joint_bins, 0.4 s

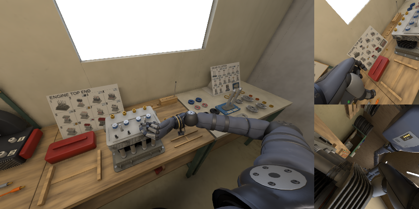R joints 40 69 -59 122 -14 37 -10, 431 -94 256, 67 74 0, -74 67 0, 3, tips 15 37 124, 24 54 125, 7 54 126, -10 43 56, -22 42 51. L joints 99 83 -74 110 98 -77 4, 469 371 351, -1 0 -100, -91 42 1, 43, tips 15 -7 125, 15 -87 126, 6 -43 74, -10 -40 66, -21 -39 60. Torso joints 683. Base. Head -23 39. Camera 128 -34 626, 72 -31 -63, -39 -92 0

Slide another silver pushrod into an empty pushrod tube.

128 128 128 128 128 128 128 17 128 114 132 129 135 130 129 136 131 128 128 128 128 128 128 128 128 128 128 128 128 128 113 128 128 128 128 128 128 128 128 128 128 128 128 128 128 128 128 128 128 128 128 128
